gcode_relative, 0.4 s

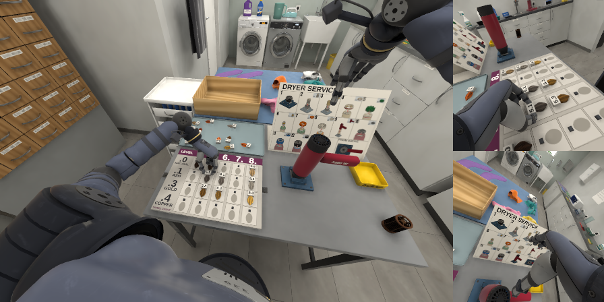R 622 -47 341, 0 0 -100, 100 0 0, 96, tips 15 -12 123, 21 106 124, 4 106 125, -13 107 122, -28 104 102. L 390 262 27, -39 -14 -91, -33 95 -1, 10, tips 16 -29 124, 16 -64 126, 6 -45 63, -10 -43 56, -22 -42 51. Base. Head 27 49. Camera 119 36 550, 58 30 -75, 46 -89 0

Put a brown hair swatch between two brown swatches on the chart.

T2 G91 G1 X0.6 Y0.3 Z0.6 A0.0 B0.0 C0.0 S17.9
T2 M100 (thumb) -0.1 9.7 1.0
T2 M100 (index) -0.1 -9.3 1.1
T2 M100 (middle) 0.0 0.0 1.8
T2 M100 (ring) 0.1 1.1 2.1
T2 M100 (little) -0.4 0.6 1.7
